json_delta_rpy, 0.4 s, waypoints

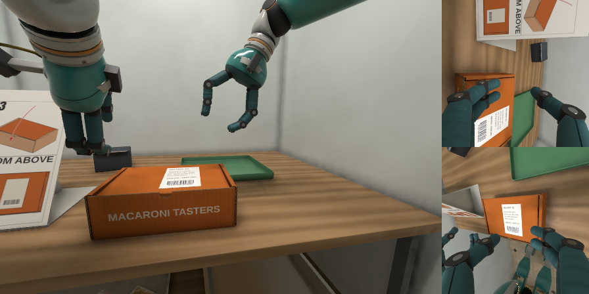R 578 7 203, -8 49 -87, 13 -86 -50, 50, tips 0 -34 146, 12 33 147, -12 33 147. L 497 211 182, 69 33 -64, 65 11 75, 50, tips 0 34 146, 12 -33 147, -12 -33 147. Base. Head 1 10. Camera 194 1 207, 98 1 -18, 1 -100 0

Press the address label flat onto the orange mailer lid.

{"done": true}
